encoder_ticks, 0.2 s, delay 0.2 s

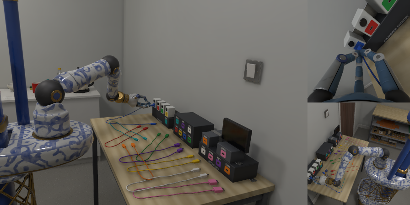R joints -26 69 34 83 45 -72 134, 649 396 96, 96 0 -28, -28 -1 -96, 0, tips 0 -2 147, 7 7 148, -8 7 149. Torso joints 514. Base. Camera 59 -1051 547, 38 88 -27, 92 -39 4
1748,2839,2439,2991,2559,1230,3571,0,0,-2,147,7,7,148,-8,7,149,514,0,0,2048

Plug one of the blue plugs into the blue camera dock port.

1748,2855,2431,2960,2556,1237,3565,0,0,5,143,-2,-2,142,4,-2,142,514,0,0,2047
